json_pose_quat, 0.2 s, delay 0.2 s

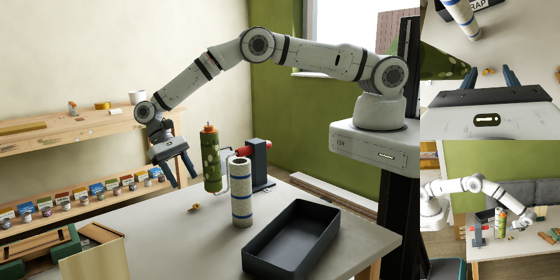R 673 -153 103, -20 56 -80, 97 23 -9, 58. Base. Camera 951 632 467, -41 -86 -29, -89 45 -8
{"arm": {"position": [0.673, -0.153, 0.103], "rotation": [0.271, -0.599, -0.736, -0.162], "gripper": 0.058}, "base": [0.000, 0.000, 0.000]}

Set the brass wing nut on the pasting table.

{"arm": {"position": [0.661, -0.154, 0.046], "rotation": [0.313, -0.532, -0.757, -0.213]}}
